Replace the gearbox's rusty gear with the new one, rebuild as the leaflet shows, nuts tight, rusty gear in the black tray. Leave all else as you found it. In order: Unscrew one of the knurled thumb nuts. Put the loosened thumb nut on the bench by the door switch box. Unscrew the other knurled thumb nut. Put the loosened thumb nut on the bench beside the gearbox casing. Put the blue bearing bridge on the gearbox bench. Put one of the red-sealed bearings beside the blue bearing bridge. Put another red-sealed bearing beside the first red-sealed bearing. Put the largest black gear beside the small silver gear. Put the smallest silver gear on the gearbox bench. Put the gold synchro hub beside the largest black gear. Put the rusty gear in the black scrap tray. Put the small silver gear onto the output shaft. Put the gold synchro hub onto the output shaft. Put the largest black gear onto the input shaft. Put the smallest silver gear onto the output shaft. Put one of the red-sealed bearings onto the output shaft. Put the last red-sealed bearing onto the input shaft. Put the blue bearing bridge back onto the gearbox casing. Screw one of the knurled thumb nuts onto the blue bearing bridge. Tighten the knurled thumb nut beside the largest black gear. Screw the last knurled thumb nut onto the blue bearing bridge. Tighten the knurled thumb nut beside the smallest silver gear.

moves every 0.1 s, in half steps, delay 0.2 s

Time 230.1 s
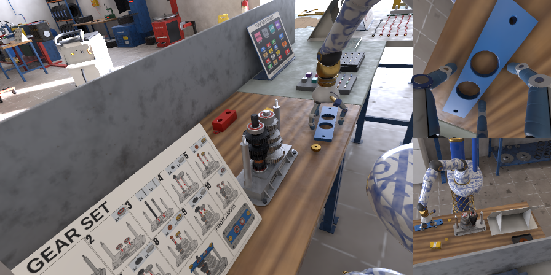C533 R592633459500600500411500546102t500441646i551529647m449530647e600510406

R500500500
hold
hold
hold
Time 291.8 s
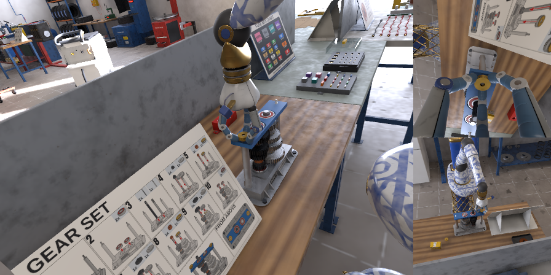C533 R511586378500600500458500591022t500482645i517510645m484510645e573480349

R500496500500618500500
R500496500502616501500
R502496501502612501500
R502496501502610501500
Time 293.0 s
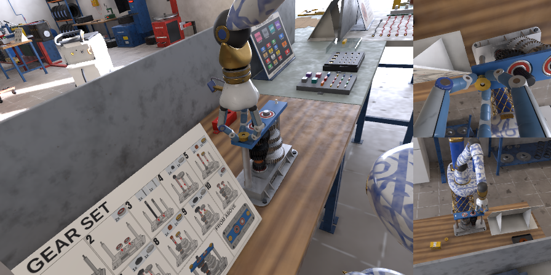C533 R510586378500600500599500513022t500482645i519503645m488516645e568481339

R503496499500540500500
R503496499500532500500i460495474m526467471
R502496501500522500500
R502496501500516500500i460496474m526466471
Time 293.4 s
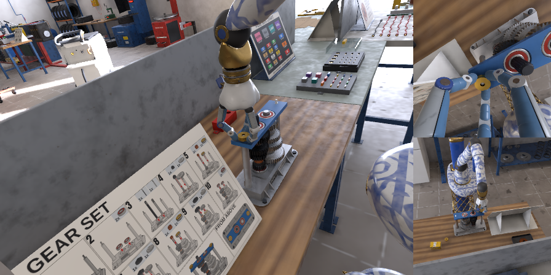C533 R510586378500600500599500486022t500482645i519504645m488515645e567482337

R503496499501514498500m526468473
R501496498501514498500
R501498498500516500500i468483475m532477473
R502496496499526502500i472480476m536483473
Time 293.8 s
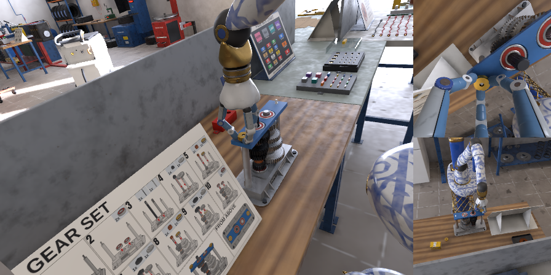C533 R510586379500600500597500475023t500482645i510516644m479504645e567482336

R500496496500534500500i472479477
R500498496500530500500i472479477m537483472
R500498496500520500500e495504487
R502498496500516500500t499529482i469480475m536481471
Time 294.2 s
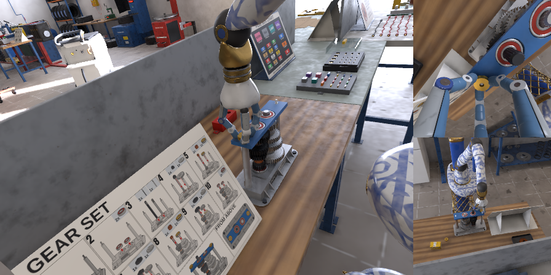C533 R511586379500600500590500457023t500481645i513514645m480506646e566482335

R501498498500516500500e494506484
R501498498500516500500
R501498498500516500500e492506483
R501498498500526500500t499529482i468480474m536480471e487510475
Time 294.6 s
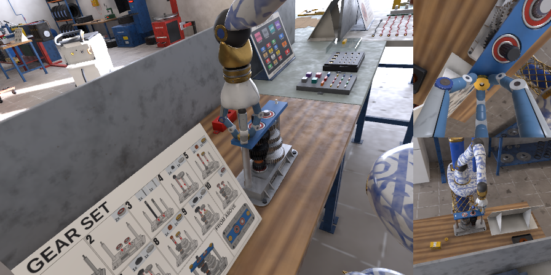C533 R510586378500600500585500448022t500481645i515512645m482508646e565484332

R501498498500536500500e479520458
R501498498500532500500e476526455
R503496499500520500500e479524463
R504498502500516500500e483520469
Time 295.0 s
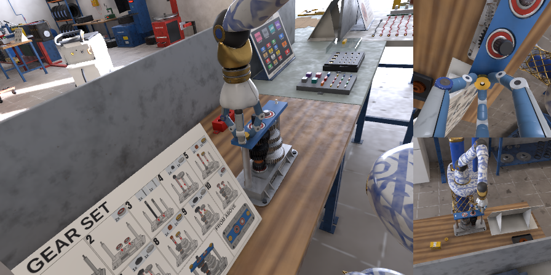C533 R510586378500600500573500432022t500481646i518509646m485510645e561487325

R504498502500516500500t499530482i463485474m531477472e484520471
R504496502500516500500e482524471
R502498501500498500500e501498503
hold
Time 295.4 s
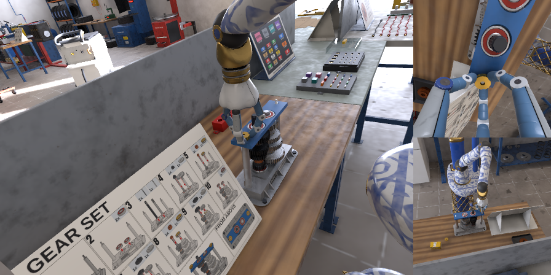C533 R510586378500600500566500425023t500481646i519508646m486511645e557492319

Rt499529482m530475472
hold
hold
Rt499526485i467486478m528480477
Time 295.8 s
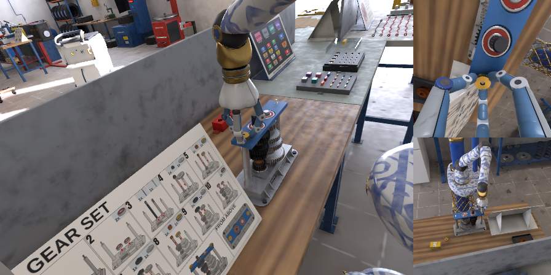C533 R510586378500600500569500428022t500481646i519509646m485510645e558491321

R502496501t500511495i485494493m513490493e497506492
Rt500499500i500500501m500500501e494510489
R502492501t500499500i501500500m499500500
R502482501t500499499i501501499m499500499e496506485
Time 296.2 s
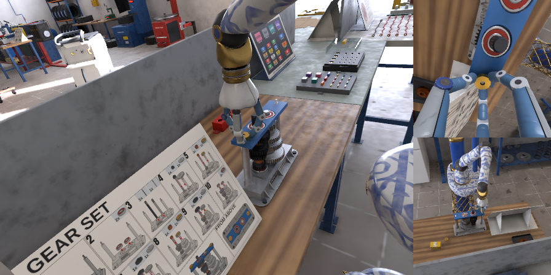C533 R510586378500600500569500428025t500480646i520510646m485511646e557492320

R502468501t500499499i501501499m499500498e496508479
R503454508500498500500t500496500i503502500m497501499e506498492
R509448524500492500500t500493501i505504501m493503501e512486512
R523456558500480500500m493503501
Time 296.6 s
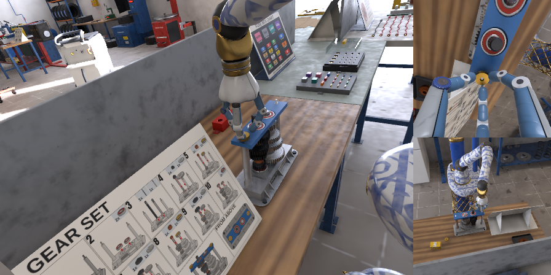C533 R511579379500600500569500428029t500477646i521511646m482512645e557492317

R534470588500466500500t500496500
R540488611500448500500t500498500m497501500
R544502617501432498500i501501500
R544512610501416498500
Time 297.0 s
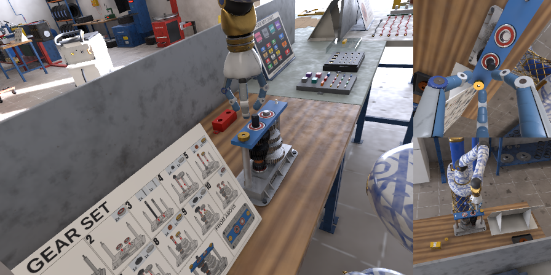C533 R517573395500600500584500446041t500471646i525514647m476515646e558489329

R540518600500406500500
R537522592500400500500
R534526584502398501500
R529530575502400501500
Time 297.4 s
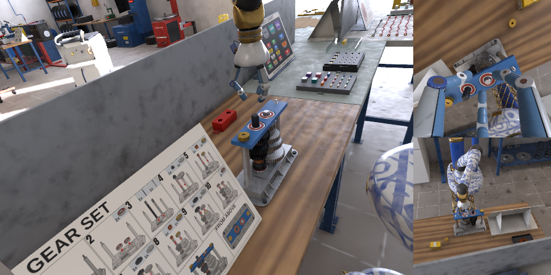C533 R525576417501600499600499509042t500471646i526515647m475515646e559490348

R528532573502400501500
R528538573500400500500
R528546573500400500500
R529560574499398502500
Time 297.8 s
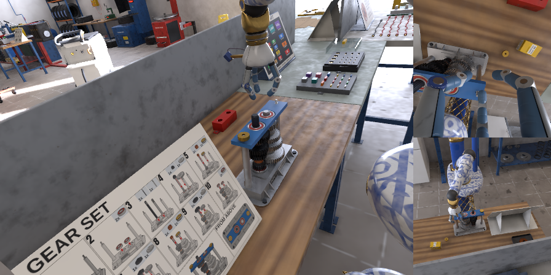C533 R531583433501600500568500574043t500471646i526515647m475515646e561493363

R529574574501400503500
R527590570502412501500
R523600562502428501500
R518604545502446501500
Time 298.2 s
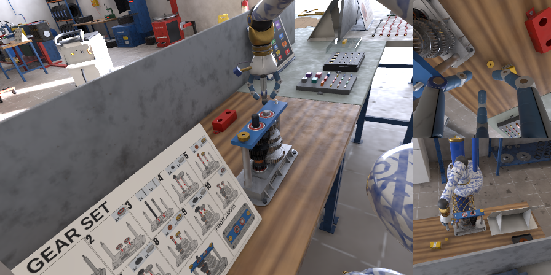C533 R536599448500600499504501600043t500471646i526515647m475515646e564502380

R512598529502464501500
R503574512502478501500
R501548503502488501500
R500522500
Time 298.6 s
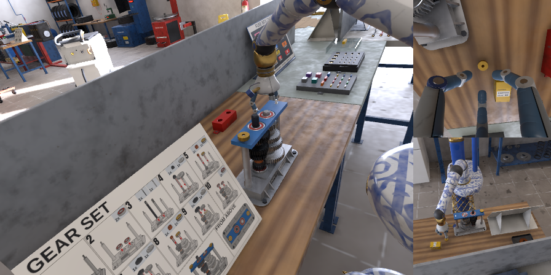C533 R539619456500600500473500596043t500471646i526515647m475515646e564514391

hold
hold
hold
hold
R498512499
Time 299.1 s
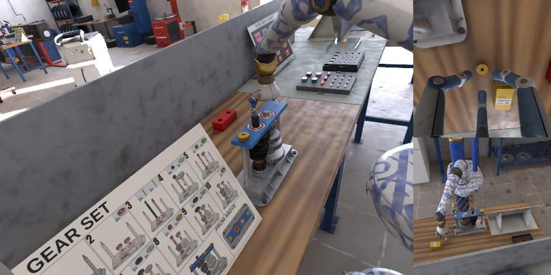C533 R539621456500600500473500596043t500471646i526515647m475515646e564515391

R496526498500498500500e490518502
R496544498e489528506
R496550498e491532511
R498546499e493528510
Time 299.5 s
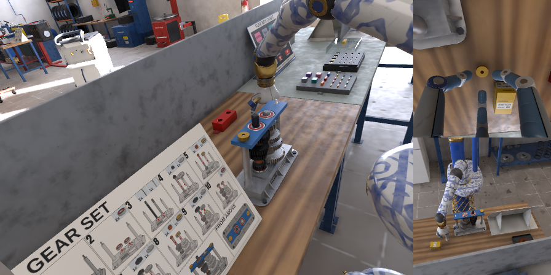C533 R538626455500600500472500596043t500471646i526515647m475515646e562519392

R501532498e495520507
R501516498
hold
hold
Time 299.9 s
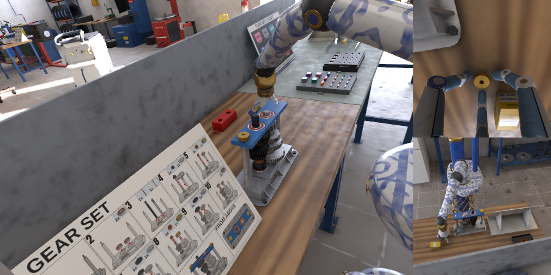C533 R538634455500600500472500596043t500471646i526515647m475515646e561523393

hold
Rt500504500i496498500m503498500
hold
Rt500504500i496498500
Rt500504500i496498500m503498500
Rt500504500i496498500m503498500
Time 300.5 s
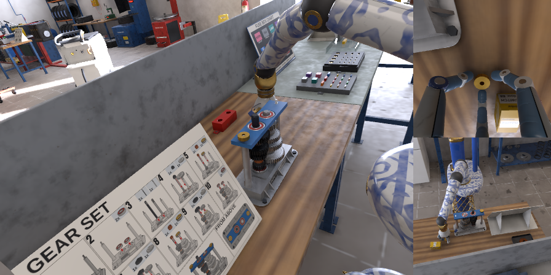C533 R538634455500600500472500596036t500474646i523513647m477513646e561523393

Rt500504500i496497500
Rt500504500i496497500m503498500
Rt500499500i499500500m503498501
Rt500499500m503498501
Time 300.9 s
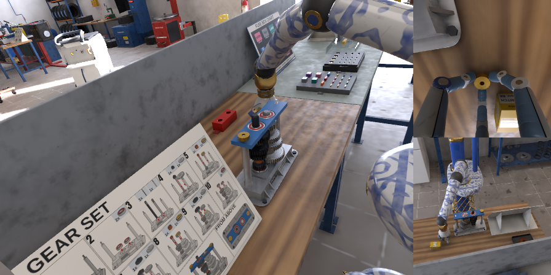C533 R538634455500600500472500596028t500478647i519511647m481511646e561523393

Rt500505498i494496497m504498498
Rt500511496i486492494m511494494
Ri487492494
Rt500511496i486492493m512493494
Rt500511495i486491492m513493493
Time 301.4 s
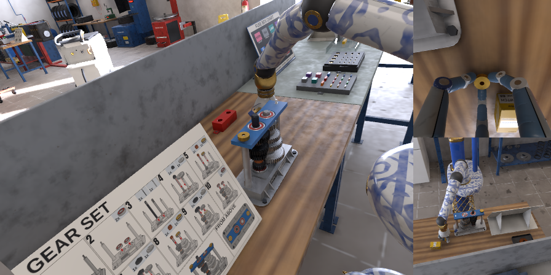C533 R538634455500600500472500596025t500479646i517510646m482510646e561523393

hold
hold
R500484500
R500466500500494500500
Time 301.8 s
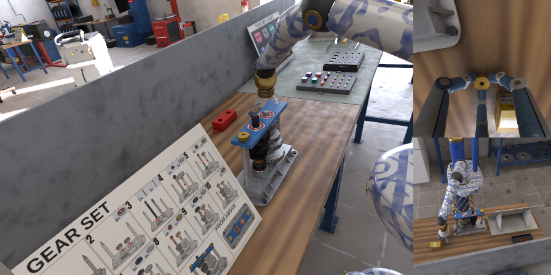C533 R538634455500600500472500596024t500480646i517510646m482510646e561523393

R501438498498474499500
R499414497498452499500
R501404494500428500500t500512495i486490492m514494493
R502410490500412500500t500514494i484489491m516493492
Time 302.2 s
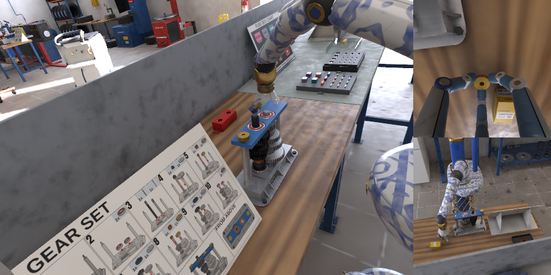C533 R538622455500600500455500589024t500480646i516510646m482510646e564515391

R501426487498402499500t500515493i482488489m518492490
R500438489499400497500t500516493i481488489m519491490
R500448489499402497500
R501452487498402499500
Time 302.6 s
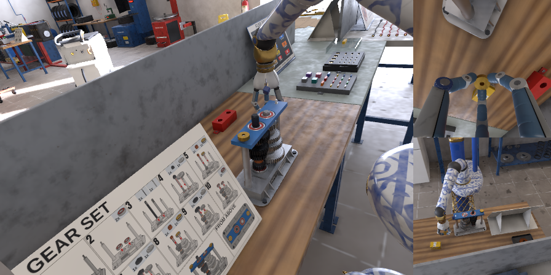C533 R538607453499600500413499548024t500480646i517510646m482510646e571504389

R500456485498402499500
R501460483498400499500
R501462483498402499500
R502462481500400500500
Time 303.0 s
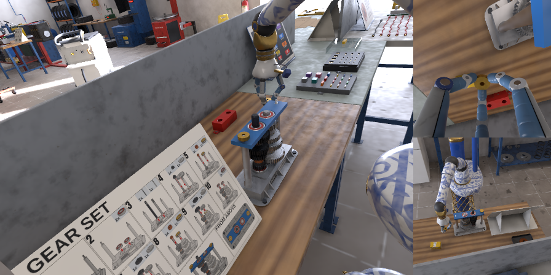C533 R538597450500600500402500479024t500481646i516511646m482510646e577497388

R501464478500402500500e523474488
R499466476500400500500e521476487
R500466474498400499500
R502466470498400499500
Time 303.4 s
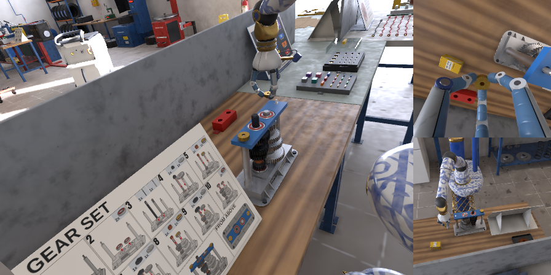C533 R538589446500600500441500419024t500481646i516511646m482510646e583492385

R502468464500402500500
R501468457500400500500
R502470444498400499500
R502474434498402499500
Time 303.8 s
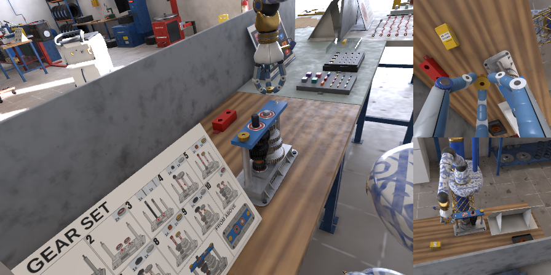C533 R539583439499600500510500400024t500481646i516511646m482510646e589486382

R503486423500416500500e540470473
R501496416498432499500e559482495
R502500429498452499500e553492508
R502504455497472501500e535498509
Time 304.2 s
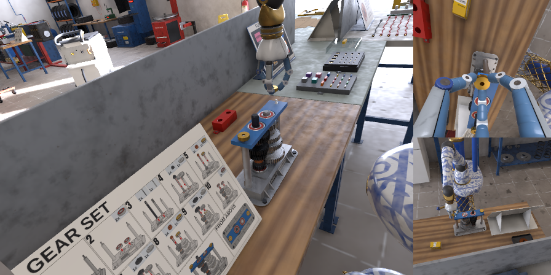C533 R539578424500600501569501428024t500481646i516511646m482510646e598481377

R499504476e515500506
R499502491498498499500t499516492i480488488m518492491e505502504
hold
hold
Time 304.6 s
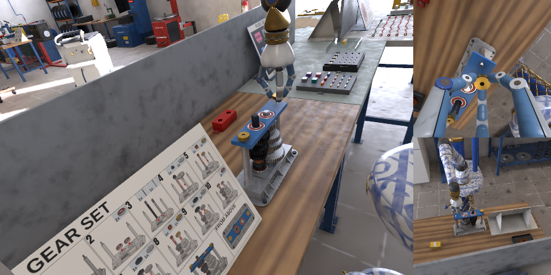C533 R540579415500600500581500442024t500481646i516511646m482510646e603480378

hold
hold
hold
R501496509
R500494520
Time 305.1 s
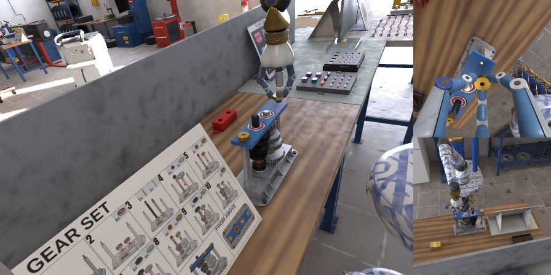C533 R540579415500600500581500442024t500481646i516511646m482511646e603480378

R503498529
R504506532e511518531
R501512522e513518530
R500514511e508514521
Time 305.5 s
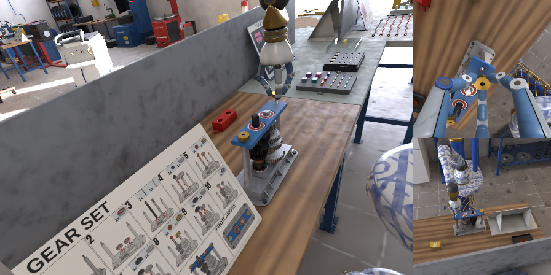C533 R540579421500600500581500442024t500481646i516511646m482511646e603483382

R499510502
hold
hold
hold
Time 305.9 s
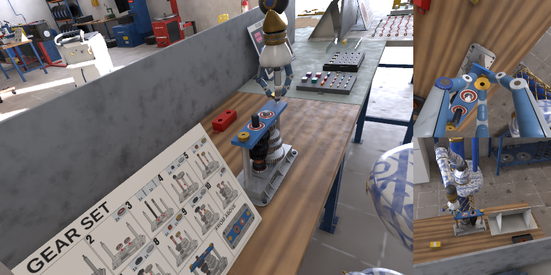C533 R540581422500600500581500442024t500481646i516511646m482511646e604485385

R501500498
R501504498e506504507
R500508500e508508512
R500510500e508508512
R500510500e506508511
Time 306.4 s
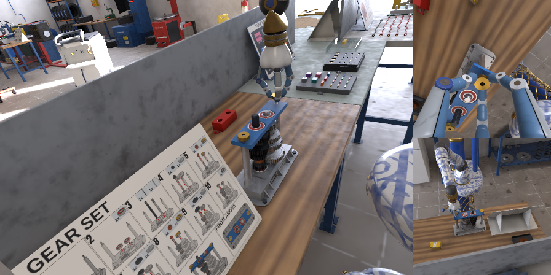C533 R540582422500600500581500442024t500481646i516511646m482511646e605485386

R498510499e506508511
R500508500e508510512
R501508498e509510510
R501510498e505508509
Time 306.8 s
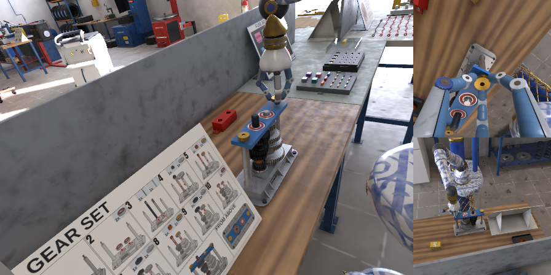C533 R540584422500600500581500441023t500481646i516511646m482511646e606487389

R500498500e498498499
hold
hold
hold
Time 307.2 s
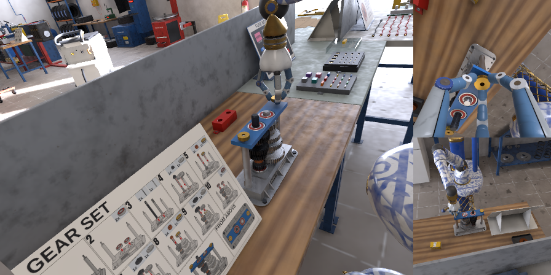C533 R540584422500600500581500441023t500481646i516511646m482511646e607488389

hold
hold
R501500498500518500500
R501500498500542500500
R501500498500572500500
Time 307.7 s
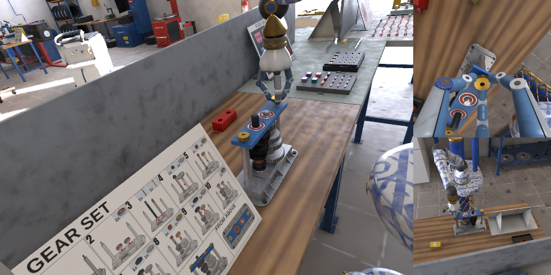C533 R540584422500600500578500438023t500481646i516511646m482511646e606487389

R501500498500598500500
R501500498500610500500
R500500500500614500500
R500500500500618500500
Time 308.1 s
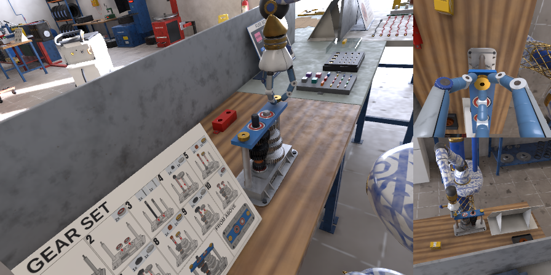C533 R540584422500600500525500403023t500481646i516511646m483511646e603484385

R500500500500618500500
R500500500500618500500
R500500500500616500500
R500500500500616500500t499516492
